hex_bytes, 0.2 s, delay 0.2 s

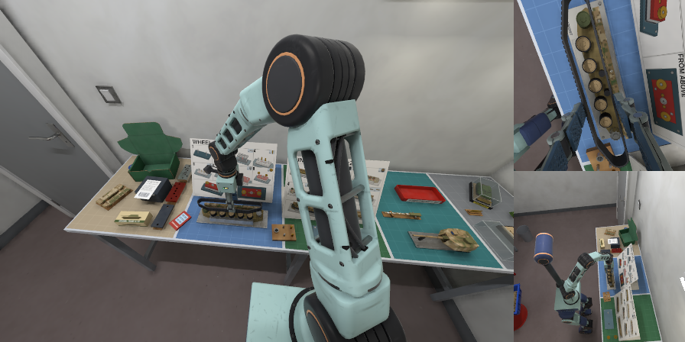R -99 604 404, 1 100 -1, 9 1 100, 48. Base. Head 6 46. Camera 747, 0 72 70, 100 0 0

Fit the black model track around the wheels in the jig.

8017F8810800800800B89800800800800800
